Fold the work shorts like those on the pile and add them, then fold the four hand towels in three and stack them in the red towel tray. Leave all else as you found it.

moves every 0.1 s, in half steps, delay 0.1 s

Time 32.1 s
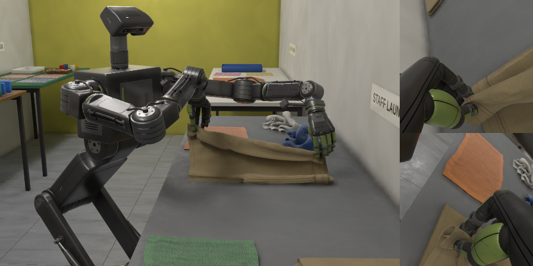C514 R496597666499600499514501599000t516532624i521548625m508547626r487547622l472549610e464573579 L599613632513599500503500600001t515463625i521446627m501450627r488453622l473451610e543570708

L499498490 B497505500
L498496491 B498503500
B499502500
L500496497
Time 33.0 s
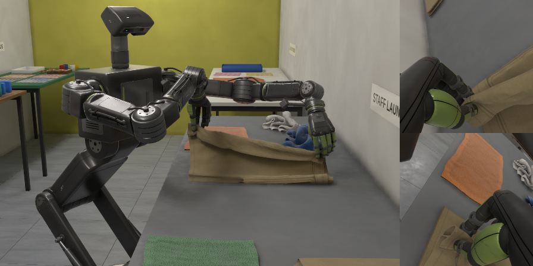C514 R496597668499600499514501599000t516532624i521548625m508547626r487547622l472549610e464573581 L599613632513599500504500600001t515463625i521446627m501450627r488453622l473451610e543570708

R497502505497500500500 L500498506497500500500
R496506511494500500500 L501500510492500499500
R499512517493500501500 L500502516487500500500
R499518520492500499500 L500502521484500500500
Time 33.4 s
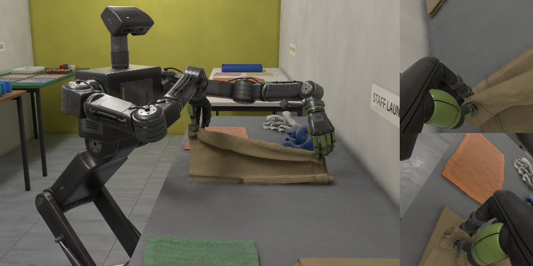C514 R496598669500600497514503599000t516532624i521548625m508547626r487547622l472549610e466573583 L599613633513599496504503600001t515463625i521446627m501450627r488453622l473451610e543572711

R500522524489500499500 L501504526482500500500
R501528528486500502500 L499508530479502500500
R500536531483500502500e525480539 L499512533474502501500
R502544533482500500500e524470537 L500516534472502501500
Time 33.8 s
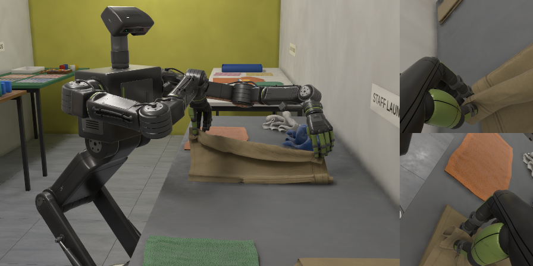C514 R497604674499599487514513598000t516532624i521547625m508547626r487547622l472549610e470570590 L599615638512598482505518598001t515463625i521445627m501450627r488453622l473451610e542578722

R502548533482500500500e525490547 L500516534470502502500
R502550533480500501500 L500520534470502502500
R502548530480500501500 L502522530474502501500
R502546524480500501500 L501522526477502501500
